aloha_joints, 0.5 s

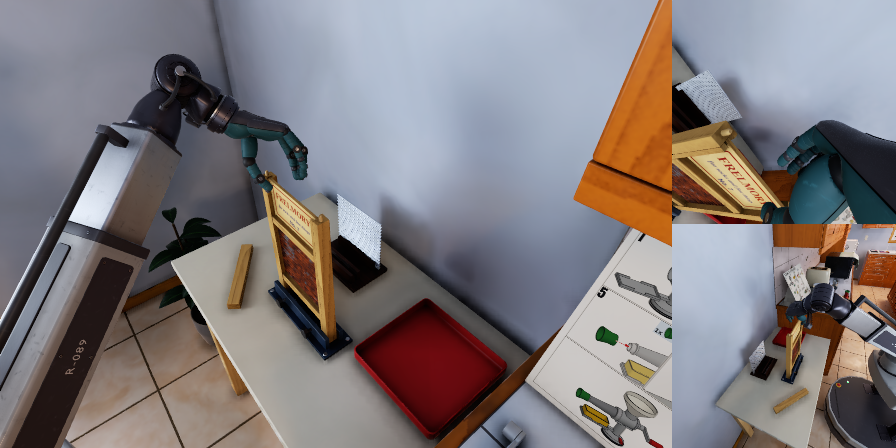R joints -17 122 133 -44 -97 11, 630 35 393, -12 -48 -87, 94 -33 5, 44, tips 15 18 122, 21 77 123, 4 77 123, -13 78 120, -28 79 106. Torso joints 444. Base. Camera 229 -440 798, 57 50 -64, 64 -77 -4
[-0.302, 2.130, 0.133, -0.772, -1.692, 0.193, 0.47, 0.015, 0.018, 0.122, 0.021, 0.077, 0.123, 0.004, 0.077, 0.123, -0.013, 0.078, 0.120, -0.028, 0.079, 0.106, 0.444, 0.000, 0.000, 0.000]

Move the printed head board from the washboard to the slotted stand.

[-0.295, 2.119, 0.132, -0.771, -1.674, 0.189, 0.47, 0.015, 0.018, 0.122, 0.021, 0.076, 0.123, 0.004, 0.076, 0.123, -0.013, 0.077, 0.120, -0.028, 0.074, 0.107, 0.444, 0.000, 0.000, -0.001]
